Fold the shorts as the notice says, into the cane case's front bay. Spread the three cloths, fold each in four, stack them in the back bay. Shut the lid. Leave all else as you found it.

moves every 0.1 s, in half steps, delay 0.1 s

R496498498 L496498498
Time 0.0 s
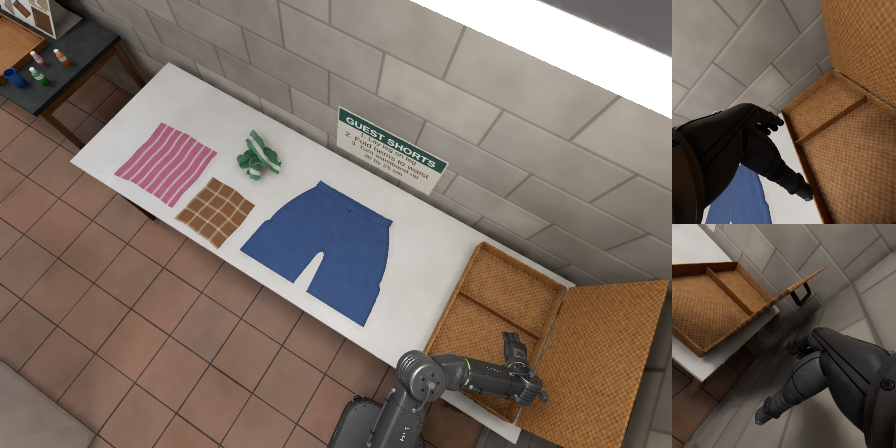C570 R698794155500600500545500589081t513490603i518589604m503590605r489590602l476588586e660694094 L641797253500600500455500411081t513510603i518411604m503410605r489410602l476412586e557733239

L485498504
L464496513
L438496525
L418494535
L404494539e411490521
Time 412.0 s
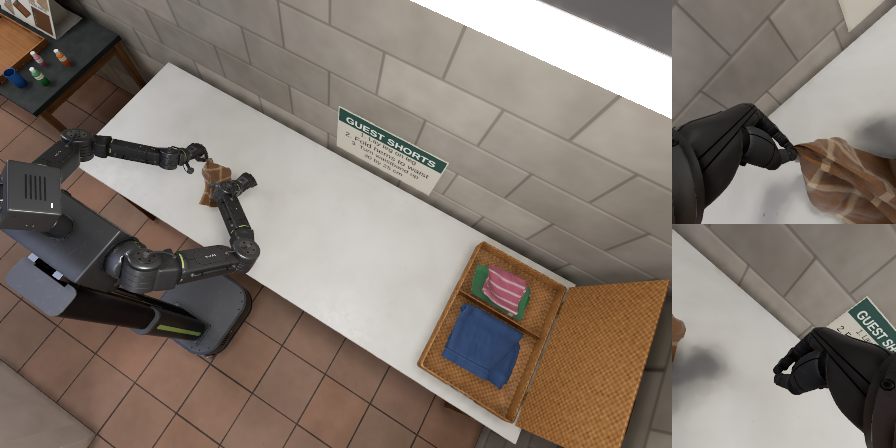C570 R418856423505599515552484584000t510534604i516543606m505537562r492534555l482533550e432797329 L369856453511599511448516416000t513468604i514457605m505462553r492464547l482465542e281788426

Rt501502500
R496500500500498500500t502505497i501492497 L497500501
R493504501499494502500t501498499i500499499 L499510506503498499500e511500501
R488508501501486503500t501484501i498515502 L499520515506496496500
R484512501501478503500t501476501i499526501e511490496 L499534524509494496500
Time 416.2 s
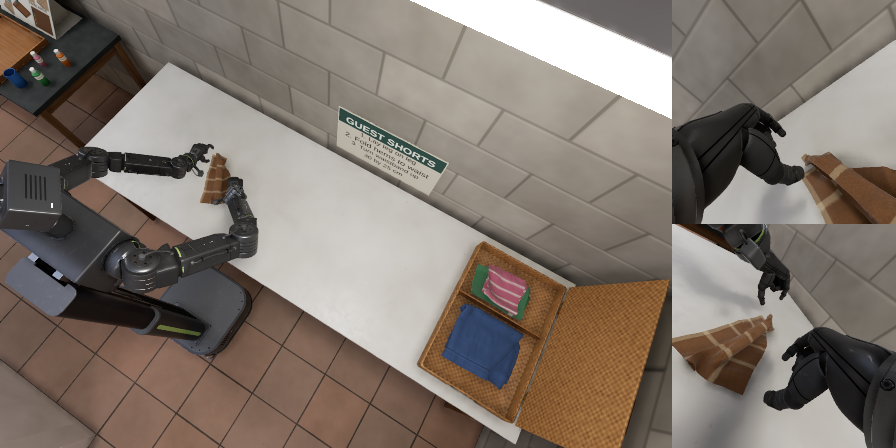C570 R398869423484598511483486597032t512509604i513570606m505537562r492534555l482533550e433788339 L367870466520592533468537413031t512491604i513430605m505463562r492466555l482467550e286801417

L458482419478496500500e445486504
L461494416481496497500e453496495
L466502416484496496500
L468508412486496497500
L469516409486496497500
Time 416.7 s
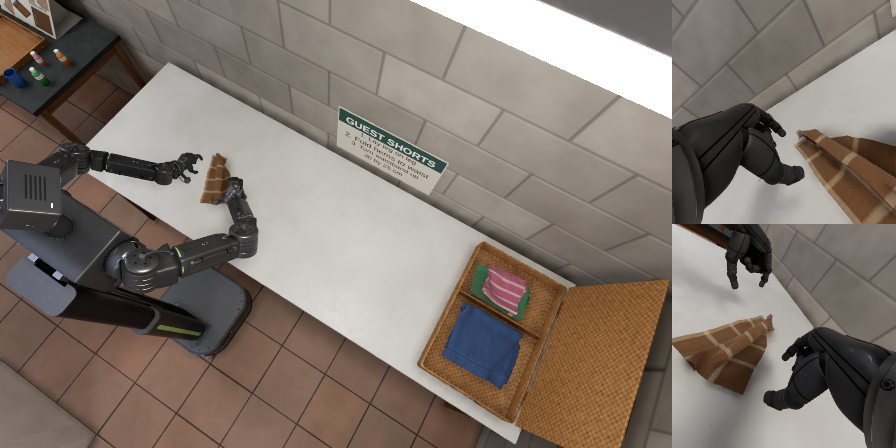C570 R398869423484598511483486597032t512509604i513570606m505537562r492534555l482533550e433788339 L358866448519596519470524408031t512491604i513430605m505463562r492466555l482467550e273798418

L472522408486498497500
L478524422487498498500
L483522440489498499500e494512486
R497500501 L490514466
L495506484
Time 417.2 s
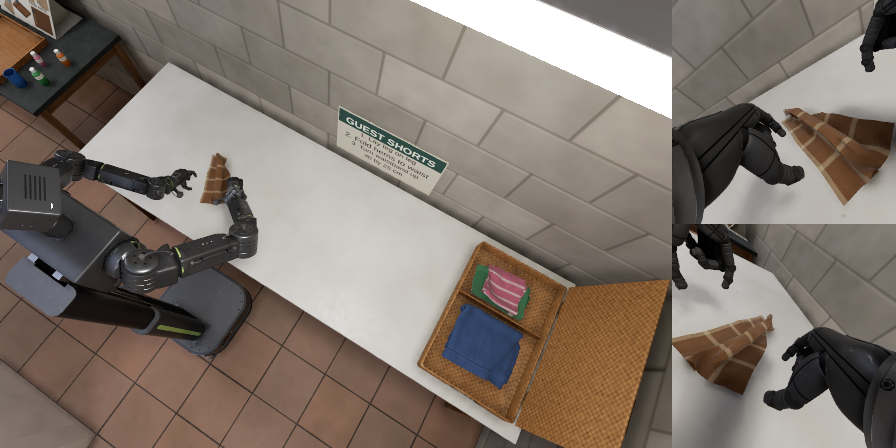C570 R398869423484598511483486597032t512509604i513570606m505537562r492534555l482533550e433788339 L353870430520597510472515405031t512491604i513430605m505463562r492466555l482467550e268802413

hold
hold
hold
R496504498 L497506501
R498518499e503512504 L497518501e502518501
R498534499e503530504 L498534499e502536501
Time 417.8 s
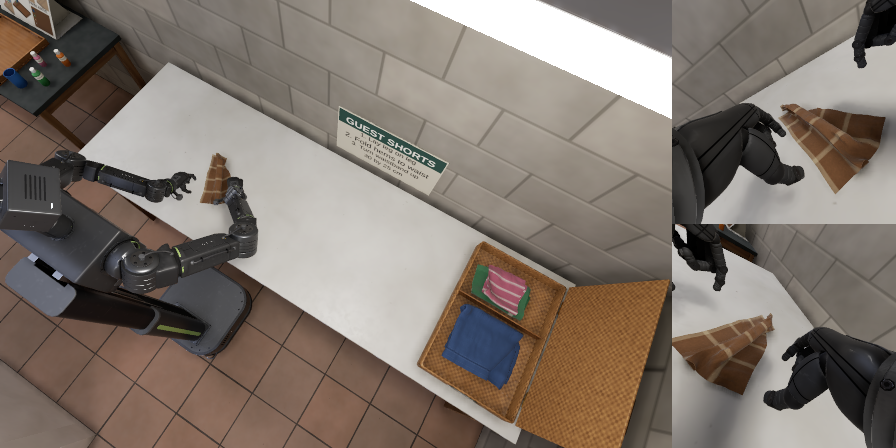C570 R398870423484598511483486597032t512509604i513570606m505537562r492534555l482533550e433788340 L353871428520598508473514405031t512491604i513430605m505463562r492466555l482467550e268802412

R498546499e504544502 L498546499e502550501
R497542501e503544499 L498544499e502546501
R498528499e503530499 L497530501e502532501
hold
hold
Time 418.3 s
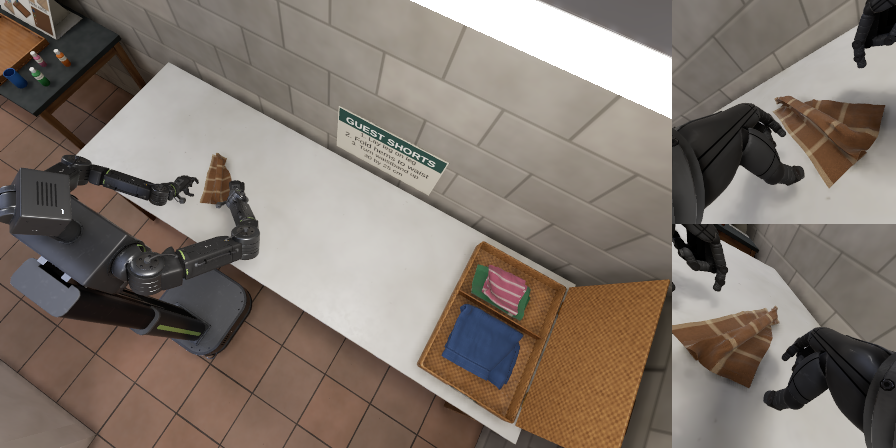C570 R399878423484598511483486598032t512509604i513570606m505537562r492534555l482533550e433795340 L353879428520598508473514405031t512491604i513430605m505463562r492466555l482467550e268810413

hold
R487504507497498501500 L505504498498498499500
R477510515492496503500 L513506497494498499500
R466518523488494505500 L521512497490496497500
R462524528484494505500 L525518499486494497500
R463528529484494505500 L522524500486492497500
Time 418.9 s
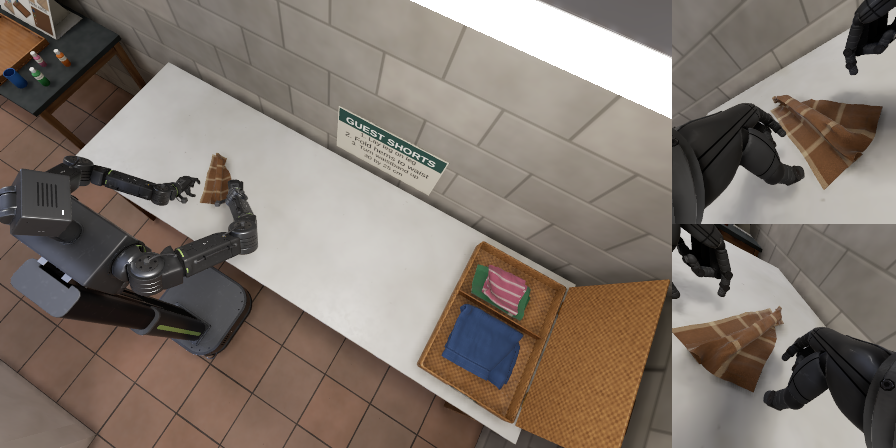C570 R396880425482598508481489598032t512509604i513570606m505537562r492534555l482533550e431793346 L355880428521598506474511404031t512491604i513430605m505463562r492466555l482467550e270811412

R471528528485494504500 L518528500486494497500
R479530523487494503500e412472582 L510532498487494498500
R484532519490494502500e428506547 L505536498489496499500
R487540509e445536515 L501542498
R489546504e456550498 L500546500
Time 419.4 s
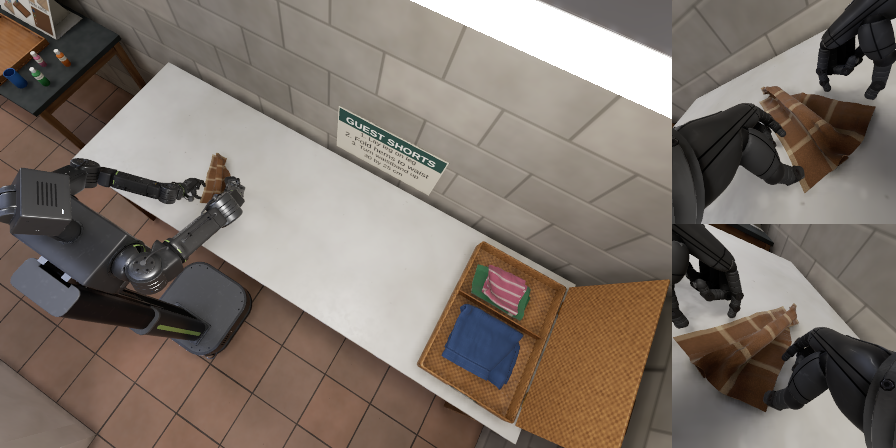C570 R390886430478597497477498597032t512509604i513570606m505537562r492534555l482533550e414786365 L359887427522598497479502402031t512491604i513430605m505463562r492466555l482467550e275814411

R493542501498500499500e466548492 L498540499
R496532500e475538492 L496532500
R496518498e487522494 L496518498
Re496510496
hold
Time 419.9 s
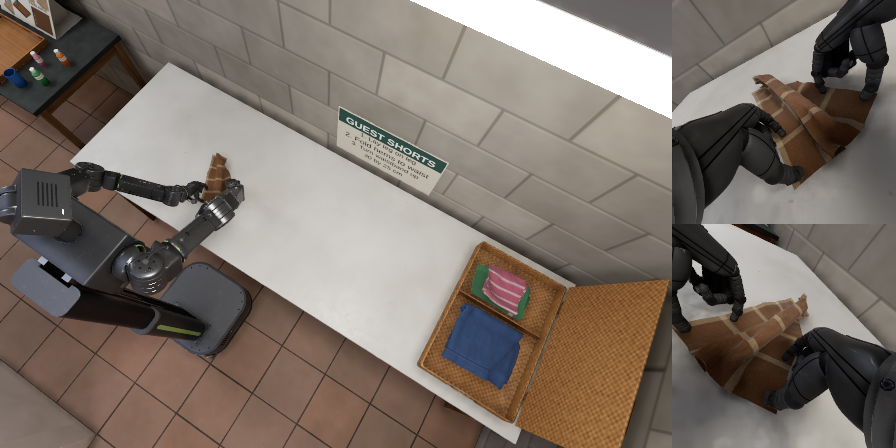C570 R388894431478597494476500597032t512508604i513569606m505537562r492534555l482533550e407795365 L359894427522598496479500402031t513491604i513430605m505463562r492466555l482467550e277816409

hold
Ri499500500
Rt500500501
R498504499 L497504501t500501500
R498506499t501501501
hold
Lt500501501
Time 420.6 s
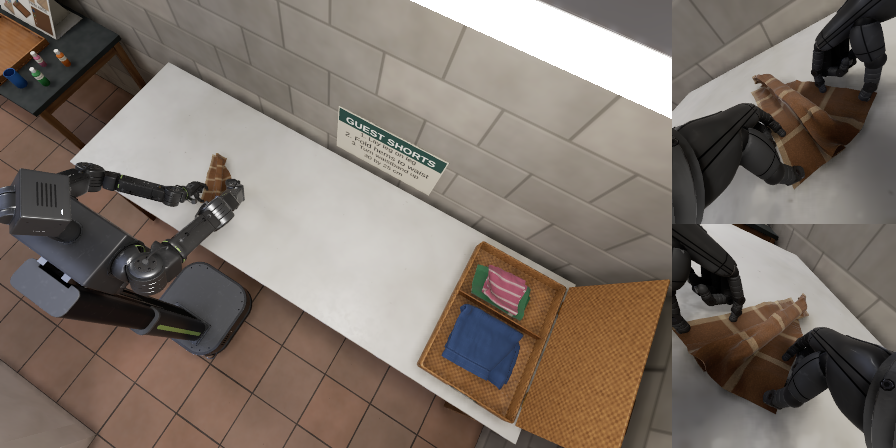C570 R388894431478597494476500597032t513509605i512570606m505537562r492534555l482533550e407795365 L359894427522598496479500402031t513491604i513430605m505463562r492466555l482467550e277816409

Rt500504500i500496500 Lt500495500i500505500
hold
Ri500496500 Li500505500
Ri500495500 Lt500495500i500505500
Ri500495500 Li500505500
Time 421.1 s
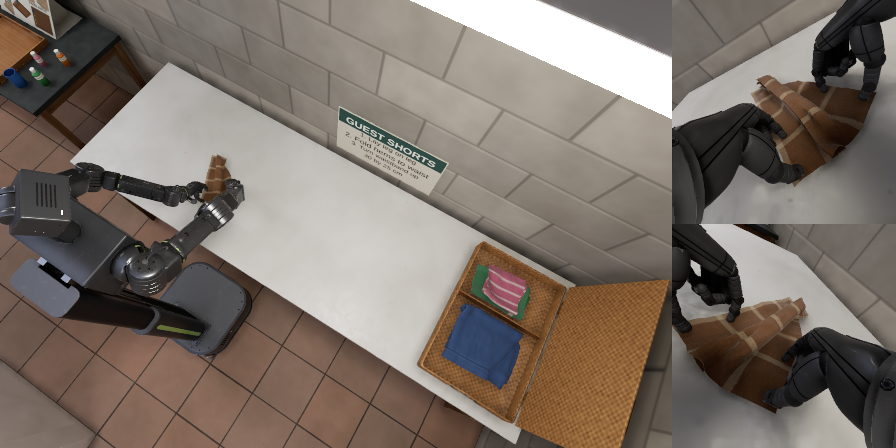C570 R389894431478597494476500597030t513509605i512568606m505537562r492534555l482533550e407795365 L359894427522597495479500402027t513488604i513434605m505463562r492466555l482467550e277816409

Rt500499500i500495500 Lt499496500i500505500
Ri500494500 Lt499496500i500505500
Ri500494500 Lt499495500i500505500
Ri500494500 Li500505500
Ri500493500 L497506501t499495500i500505500
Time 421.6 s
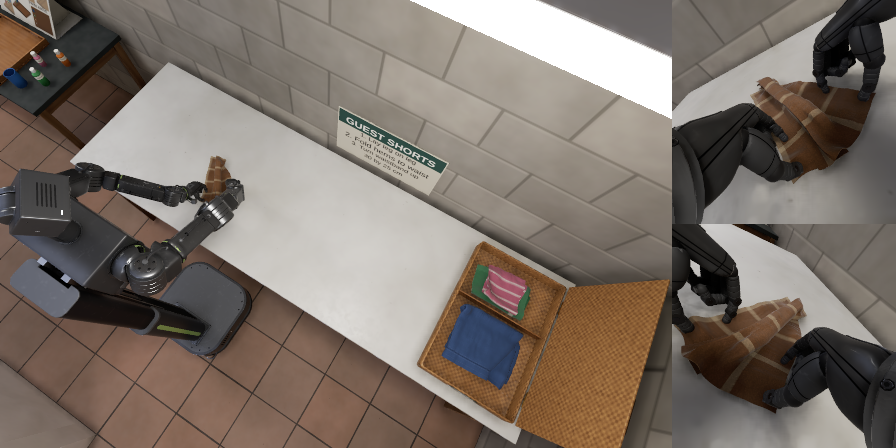C570 R388894431478597495476500597028t513509605i512563606m505537562r492534555l482533550e407795365 L359894427522597496479500402021t513485604i513440605m505463562r492466555l482467550e277816409

Ri500493500 Lt499495500i500505500
Ri500493500 Lt499495500i500505500
Ri501492499 Lt499495500i500506500
Ri501491499 Lt499494500i500506500
Lt499494500i500506500
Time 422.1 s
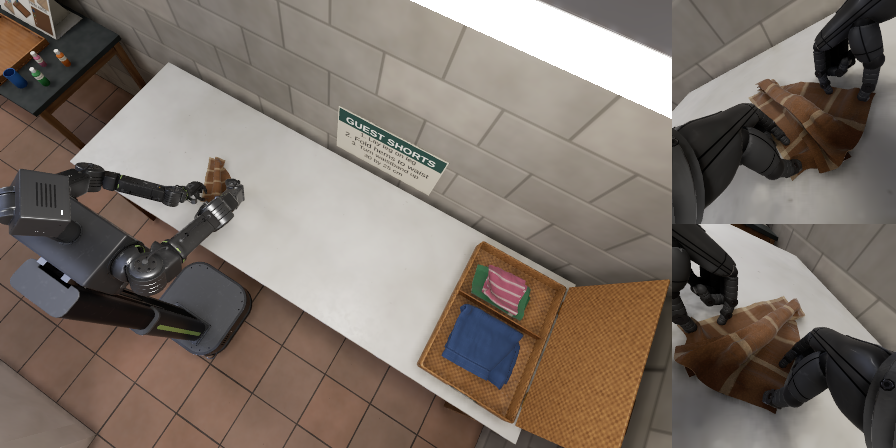C570 R388894431478597495476499597025t513508605i513556606m505537562r492534555l482533550e407795365 L359894427522597495479500402015t513482605i513447606m505463562r492466555l482467550e277816409

Ri500495500 Lt499493500i501506500
Ri500495500 Lt499493499i501507499
Ri500495500 Lt499492499i501507499
Ri501495500 Lt499492499i501506499
Ri501495499
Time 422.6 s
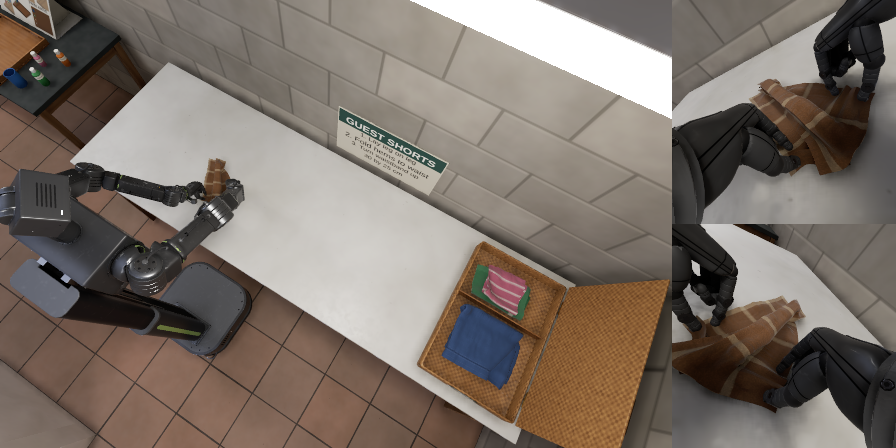C570 R388894431478597495476500597020t513509605i513546606m505537562r492534555l482533550e406795365 L359894427522597495479500402005t514477605i514456605m505463562r492466555l482467550e277816409

Ri501494499 Lt499494500i501504499
Ri501495499 Lt498494500
hold
Rt500504499i500501500 Lt499493498i500505498
Rt500513499i501495498r500500499 Lt500487496i502511496m500500498r500500498l501500499
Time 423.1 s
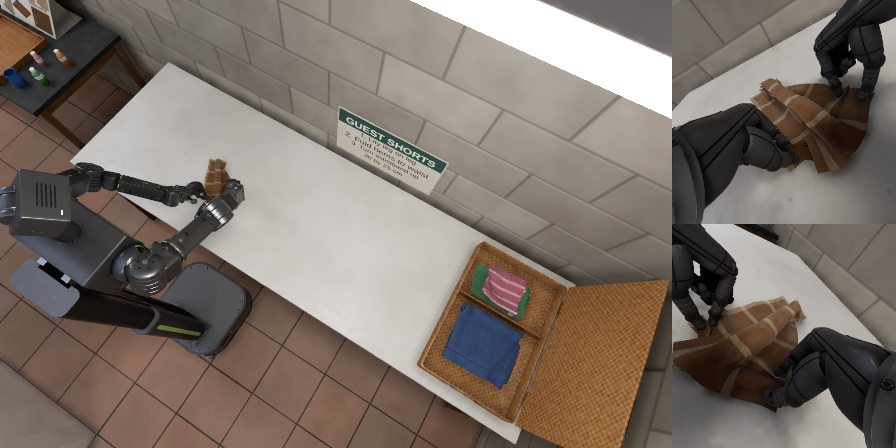C570 R388894431478597494476500597016t513510605i515539604m505537562r492534555l482533550e406795365 L359894427522597495479500402000t514472606i515459605m505463562r492466555l482467550e277816409

Rt500518498i501490496m500500497r500500497l500500498 Lt500482493i503516492m500500497l501500498
Rt501521497i502488494 Li503516492r500500497
Rt500517497i501491495 Lm500500497l501500498
Rm500500497r500500498l501500498 Lr500500498l501500498
Rt500516496r500500498 Lm500500497r500500498
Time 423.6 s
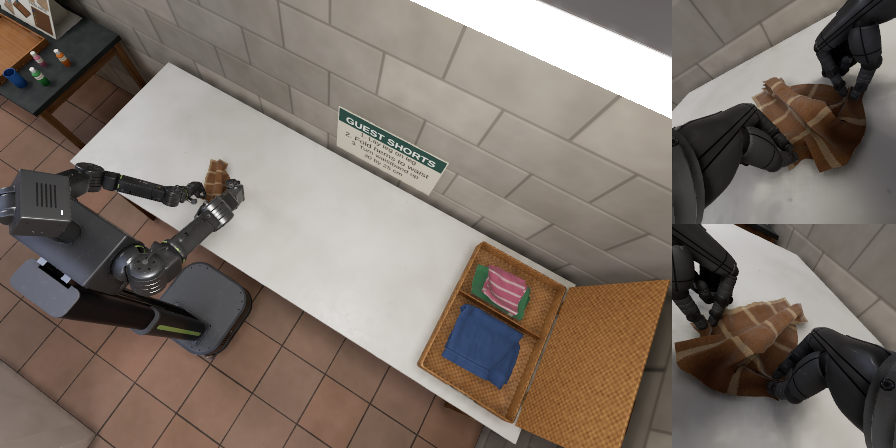C570 R388894431478597494476500597002t514520604i516533602m505537559r492534553l482533548e406795365 L359894427522597495479500402000t514472605i515460604m505463558r492466552l483467547e277816409

R497506501m500500497r500500498l501500498 Lr500500498l500500498
Rm500500497r500500498l500500498 Lm500500497r500500498l500500498
Rr500500498 Lr500500498
Rm500500498r500501498l500500498 Lm500500498r500499498l500499499
Rm500501498r500501498 Lm500499498l500499499
Rl500501499
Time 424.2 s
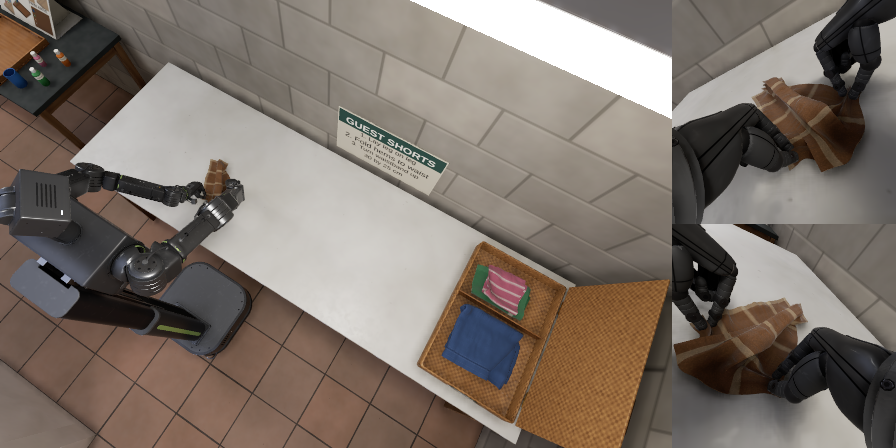C570 R388894431478597494476500597002t514521604i516534602m505537554r492534549l482533544e406795365 L359894427522597495479500402000t514472605i515460604m505463554r492466549l482467544e277816409

Rr500501499l500501499 Lr500499499l500499499
hold
R498500499l500501499 L496500503
R498490499r500501499 L496490503r499499499l500499499
R500478500 L495476502
R503462499t501515496e544464497 L493460501
R505454494501506498500 L490454497
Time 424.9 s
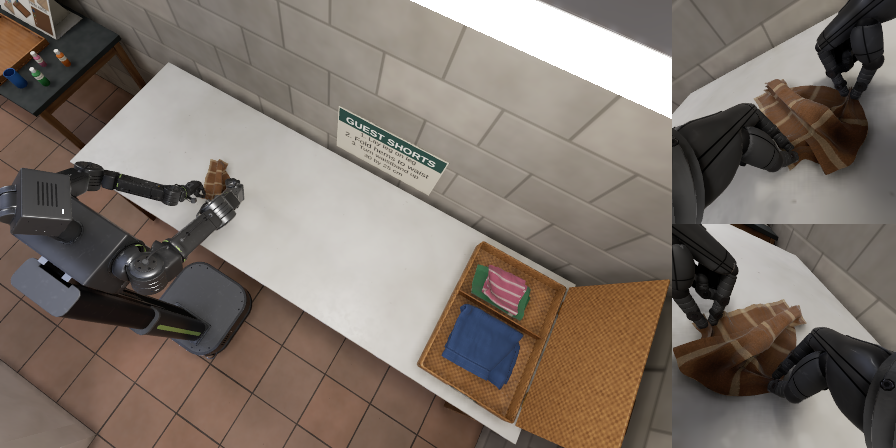C570 R389892431478597494476500597002t514521604i516534602m505538553r492536547l482535543e408793365 L359892428522598496479500402000t514472605i515460604m505462553r491464547l482465542e276816409

R506452492504512497500 L487452498504502502500e482480518
R511454487504516496500 L485454499504502504500e485478517
R515456483505518494500 L480456504506502505500
R520456479505518494500 L476460504506502505500
R522458473505520494500 L473462505506504505500
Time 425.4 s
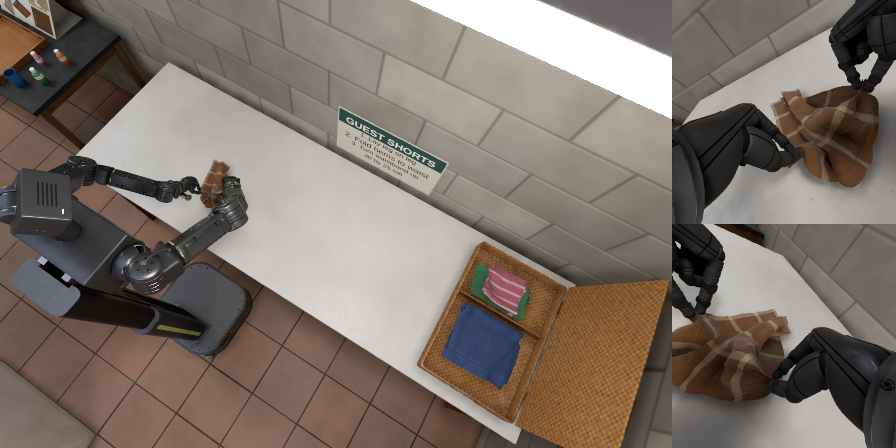C570 R392882429481598499486498599002t514522604i516534602m505538553r492536547l482535543e421786361 L356882428519598498478503403000t514472605i515460604m505462553r491464547l482465542e272812413

R522464473504518496500 L474466503504504504500
R520474479504514496500 L478474505504502504500
R512484486504508497500 L483484503
R506492492 L490492502502500501500
hold
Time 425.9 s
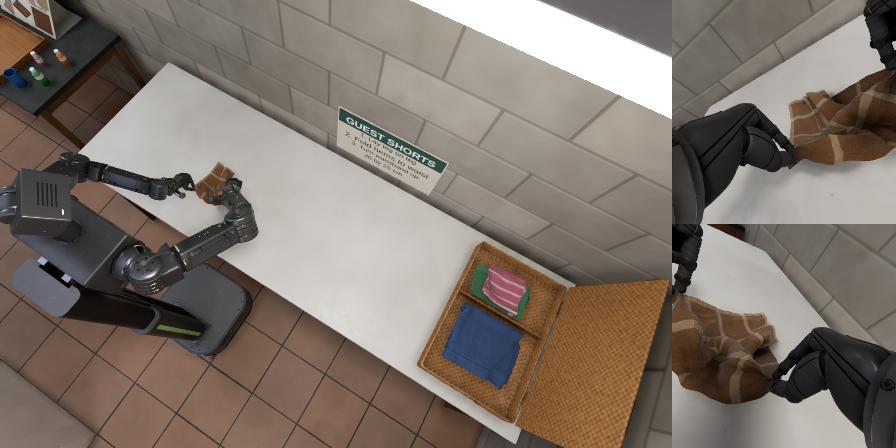C570 R396876424484599504496495600002t514522604i516534602m505538553r492536547l482535543e432785351 L351876429516599501476505403000t514472605i515460604m505462553r491464547l482465542e267808414

hold
hold
R504484497501506498500 L497484505502504501500
R511466492504514497500 L497468510504506500500
R518446487505520494500 L500446518508510502500
R522434482508526493500 L501436521510512503500e495470524
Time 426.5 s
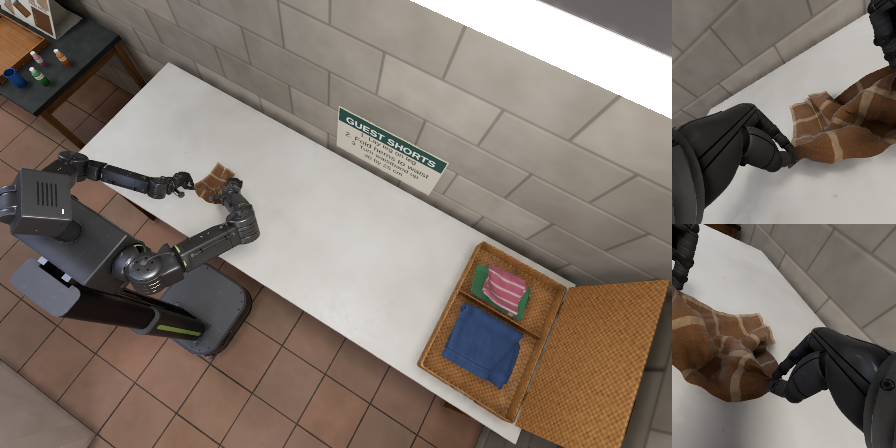C570 R397873424485599506500494600002t514522604i516534602m505538553r492536547l482535543e434784349 L351873430516599502474506404000t514472605i515460604m505462553r491464547l482465542e266807415

R525428481508528493500 L505428522511512505500e497466528
R525426481508530493500 L506426523511512505500e497464528
R522424482508528493500 L509424522510514503500
R521424484506528492500 L511424523510514503500
R520424483506528492500 L513424522508514502500
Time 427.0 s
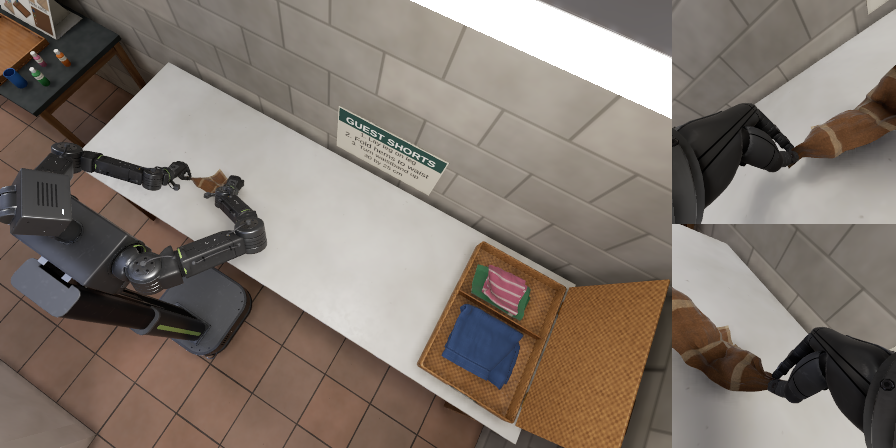C570 R403858420492599514520488597002t513522604i516534602m505538553r492536547l482535543e441779340 L353858435514599508465513407000t514472605i515460604m505462553r491464547l482465542e265800420

R518426482504528493500t501515496e518468482 L517424524508514502500
R518426482504528493500e516466486 L520426523508514502500
R516426481504528493500e515464487 L522426522508514502500
R516426481504528493500 L525426521508514502500
R513428482504526493500 L528428521506514501500
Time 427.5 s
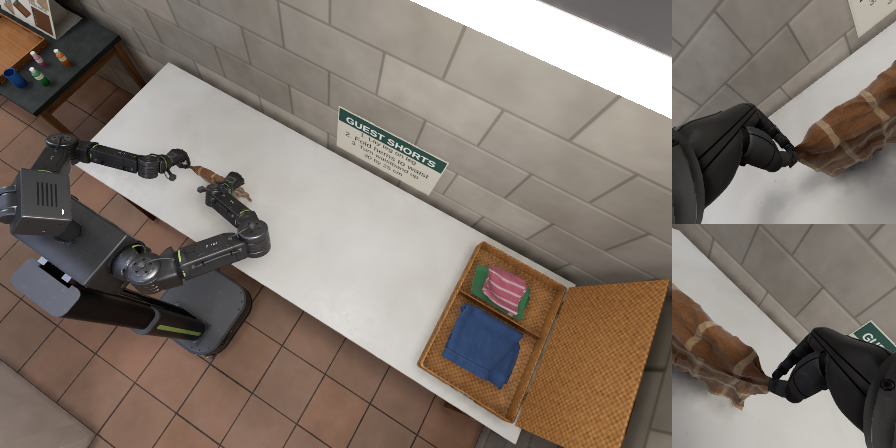C570 R408842416501598518539483591002t513522604i516534602m505538553r492536547l482535543e445773336 L357842440513598513455518412000t514472605i515460604m505462553r491464547l482465542e265793425

R510440485503522495500 L523440516506512501500
R505454489503516495500 L518454513504510500500e514476516
R501474494499510497500 L510474507
L503488504
L498496499501500498500
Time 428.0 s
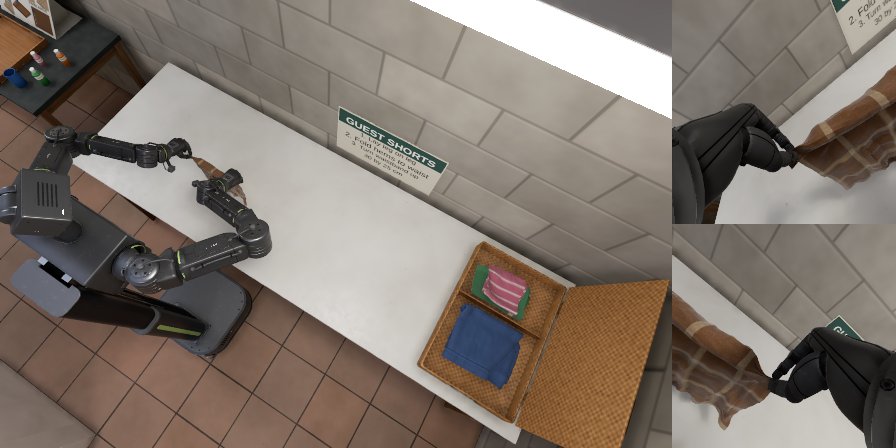C570 R411830414508598520551479583002t513522604i516534602m505538553r492536547l482535543e447768335 L362830443514598516448521417000t514472605i515460604m505462553r491464547l482465542e268788429

hold
hold
hold
hold
hold
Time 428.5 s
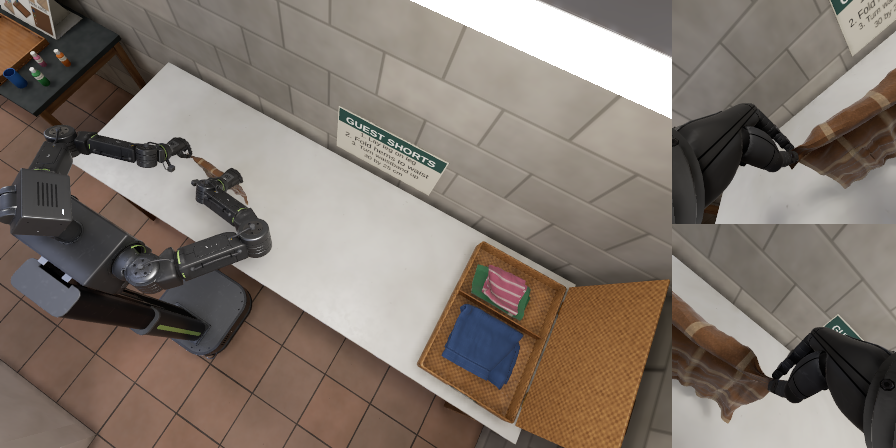C570 R411829414508598519552480583002t513522604i516534602m505538553r492536547l482535543e447768335 L363829443514598516448521417000t514472605i515460604m505462553r491464547l482465542e268788429

hold
L497500501
hold
hold
hold
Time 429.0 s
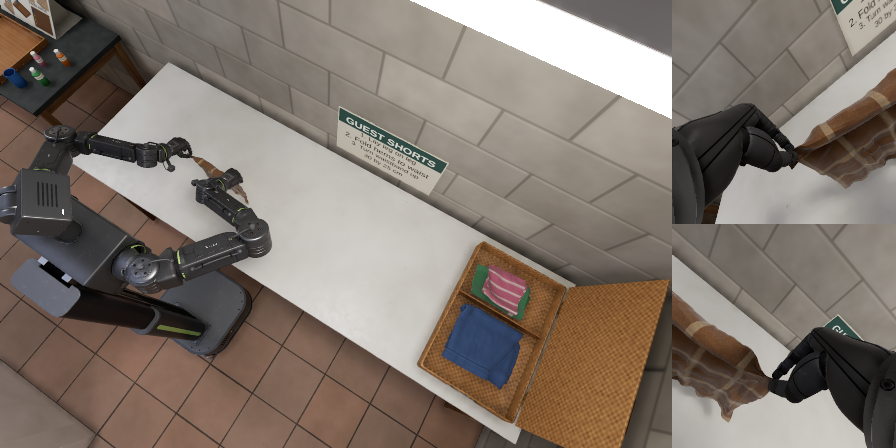C570 R411829414508598519552480583002t513522604i516534602m505538553r492536547l482535543e447768335 L363829444514598516448521417000t514472605i515460604m505462553r491464547l482465542e268788429

hold
hold
hold
hold
hold
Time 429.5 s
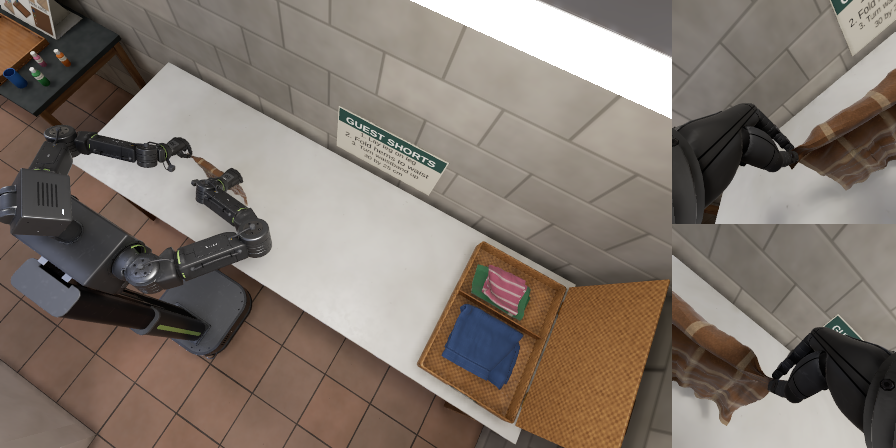C570 R411829414508598519552480583002t513522604i516534602m505538553r492536547l482535543e447768335 L363829444514598516448521417000t514472605i515460604m505462553r491464547l482465542e268788429

hold
hold
hold
hold
hold
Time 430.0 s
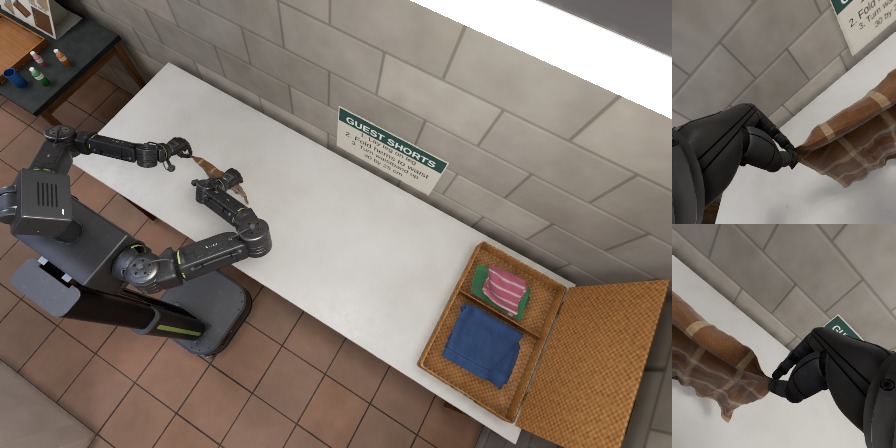C570 R411829414508598519552480583002t513522604i516534602m505538553r492536547l482535543e447768335 L363829444514598516448521417000t514472605i515460604m505462553r491464547l482465542e268788429

R505500512 L504500513
R514500525 L513500527
R523502543e496492512 L523502543
R530502551e495490515 L528504552
R531504554 L529506555
R530506551 L528506552
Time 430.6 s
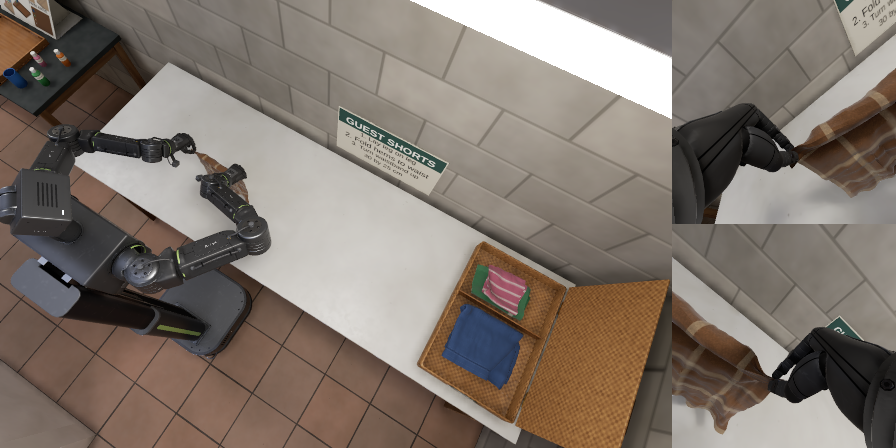C570 R415830420508598519552480583002t513522604i516534602m505538553r492536547l482535543e446767337 L367830450514598516448521417000t514472605i515460604m505462553r491464547l482465542e272788430

R528508547 L525508548
R525512544503500499500 L524512546
R523520543 L524520541
R522530540 L521530539
R519542534e485516521 L519542534
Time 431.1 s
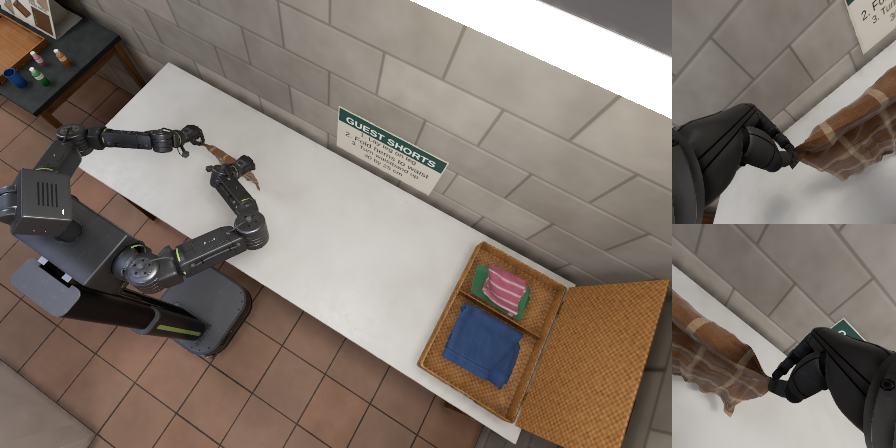C570 R422832430508598519552480583002t513522604i516534602m505538553r492536547l482535543e443769342 L373832460514598516448521417000t514472605i515460604m505462553r491464547l482465542e278788430

R514550525e484522519 L513550527e529514496
R503554508 L504554511
R493552492 L493552492
R481552475 L483552476
R477548466 L475550465
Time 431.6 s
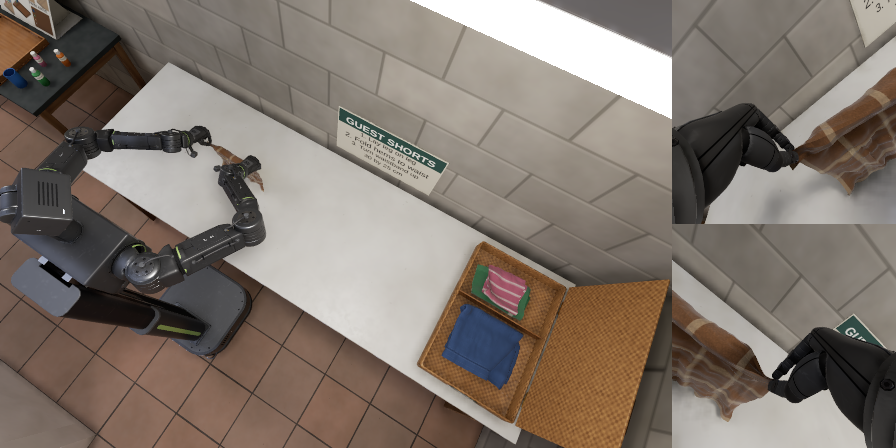C570 R425843435508598519552480583002t513522604i516534602m505538553r492536547l482535543e440774345 L376843465514598516448521417000t514472605i515460604m505462553r491464547l482465542e282792429

R474548462 L472548462
R474546462 L473546460
R473544460e500524487 L475544461
R473542460 L475544461
R472540457 L473542460
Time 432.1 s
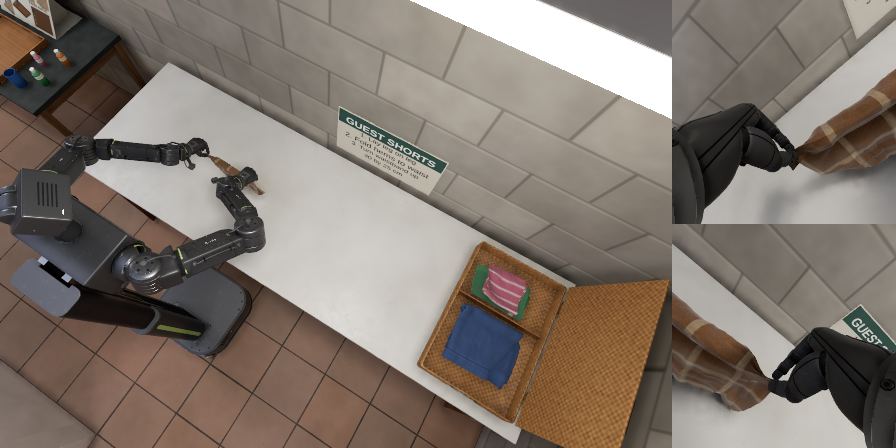C570 R420853427508598520552479583002t513522604i516534602m505538553r492536547l482535543e440781342 L371853457514598516448521417000t514472605i515460604m505462553r491464547l482465542e278797426

R472538457 L471540459e485516486
R472538457 L471538459
R473538460 L471540459
R471542459 L472542457
R473542460 L474542458
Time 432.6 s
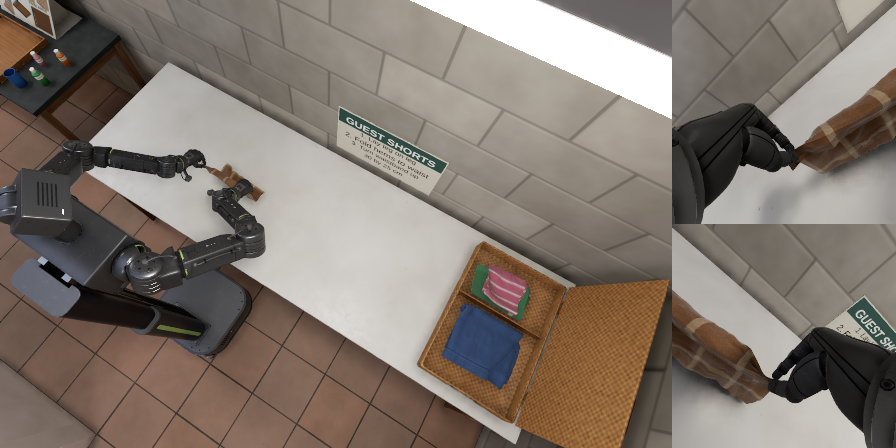C570 R414862418508598520552479583002t513522604i516534602m505538553r492536547l482535543e439787339 L366862449514598516448521417000t514472605i515460604m505462553r491464547l482465542e274801422

R473542460e493526487 L473542460
R473542460e492524489 L472542462
R473542460 L472542462
R472542462 L473544460
R473542460 L473544460
